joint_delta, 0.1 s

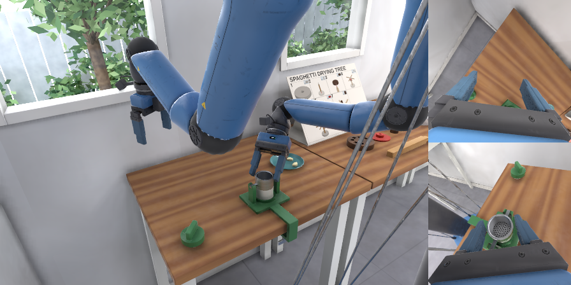R joints -4 -6 92 47 -99 77, 339 -39 91, -25 70 -67, 94 33 0, 64. L joints -5 22 95 1 -111 -158, 573 171 231, 10 -2 -99, 28 -96 5, 94. Torso joints 768. Camera -106 493 532, 71 -56 -43, -65 -76 -7

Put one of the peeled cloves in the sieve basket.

R531492536503476517463
